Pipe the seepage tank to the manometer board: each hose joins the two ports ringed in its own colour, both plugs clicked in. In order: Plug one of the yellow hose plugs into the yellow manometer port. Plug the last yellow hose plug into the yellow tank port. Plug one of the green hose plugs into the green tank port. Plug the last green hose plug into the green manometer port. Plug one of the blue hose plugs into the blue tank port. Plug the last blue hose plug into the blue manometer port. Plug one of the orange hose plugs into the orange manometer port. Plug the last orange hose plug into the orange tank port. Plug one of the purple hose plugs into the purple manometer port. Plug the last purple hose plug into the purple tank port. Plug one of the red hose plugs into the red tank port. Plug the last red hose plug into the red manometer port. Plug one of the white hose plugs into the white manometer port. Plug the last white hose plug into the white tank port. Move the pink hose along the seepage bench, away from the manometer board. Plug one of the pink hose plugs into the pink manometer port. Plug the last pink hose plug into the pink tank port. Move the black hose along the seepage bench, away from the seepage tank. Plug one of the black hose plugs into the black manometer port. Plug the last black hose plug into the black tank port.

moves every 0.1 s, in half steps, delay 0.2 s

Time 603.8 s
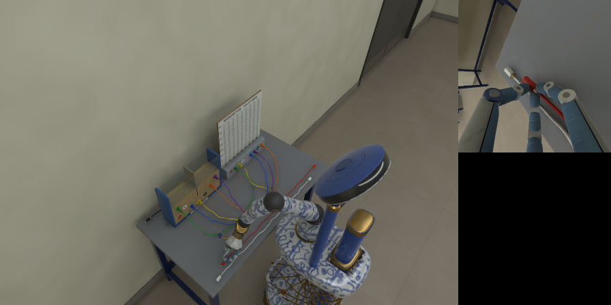C547 R485932456457574448548567557010t500481647i513503648m494504647e545815469

R435440559506542498500
R427452566507542499500
R426460564508542501500
R429462562510542502500e499502490
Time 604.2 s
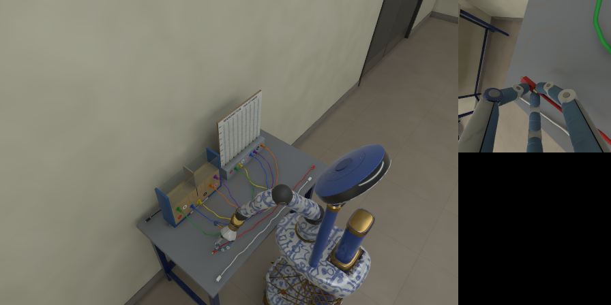C547 R473919467447577463563564544010t500481647i513503648m494504647e553807472

R435462559508544504500e497506484
R437464555508544504500
R438464554507544505500
R439464551507542505500
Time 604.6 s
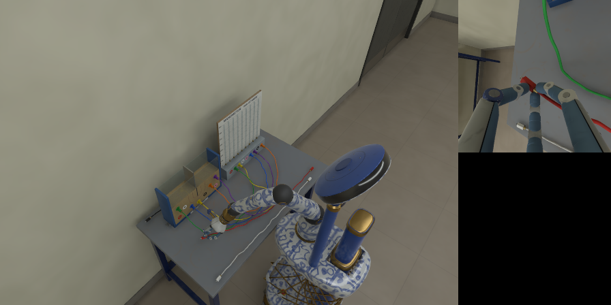C547 R458910481439578485573563526010t500481647i513503648m495504647e553807471

R443464550502542506500
R445466546499542506500
R446472545497542505500
R451484541495542507500
